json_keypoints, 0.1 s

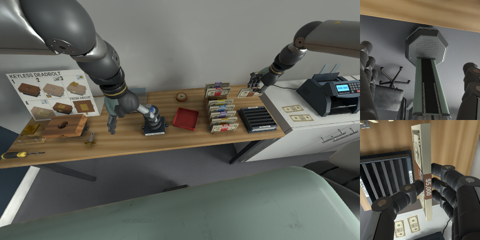R 576 -530 218, 25 -2 -97, 97 -5 25, 6, tips 0 -2 143, 23 22 150, 0 22 150, -23 22 149. L 396 107 313, 0 0 -100, 0 -100 0, 126, tips 0 76 145, 23 -74 147, 0 -74 147, -23 -74 147. Base. Camera 126 -15 676, 57 -10 -82, -18 -98 0
{"right": {"points": [545.8, -527.6, 334.0, 563.3, -529.1, 214.6, 588.8, -530.4, 221.2], "thumb": [0.0, -2.3, 142.6], "index": [23.0, 21.6, 149.6], "middle": [0.0, 21.7, 149.7], "ring": [-23.0, 22.1, 149.2]}, "left": {"points": [396.4, 106.7, 432.7, 396.1, 33.8, 312.5, 396.0, 179.9, 312.8], "thumb": [0.0, 75.8, 144.9], "index": [23.0, -74.1, 146.5], "middle": [0.0, -74.1, 146.5], "ring": [-23.0, -74.1, 146.5]}, "base": [0.0, 0.0, 0.000]}

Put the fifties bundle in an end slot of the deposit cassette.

{"right": {"points": [536.4, -575.7, 327.2, 553.7, -577.7, 208.1, 573.1, -578.7, 212.6], "thumb": [0.0, 1.3, 140.9], "index": [23.0, 17.9, 148.8], "middle": [0.0, 17.9, 148.8], "ring": [-23.0, 17.8, 148.8]}, "left": {"points": [396.7, 106.4, 432.6, 396.5, 33.7, 312.4, 396.4, 179.8, 312.8]}, "base": [0.0, 0.1, 0.000]}
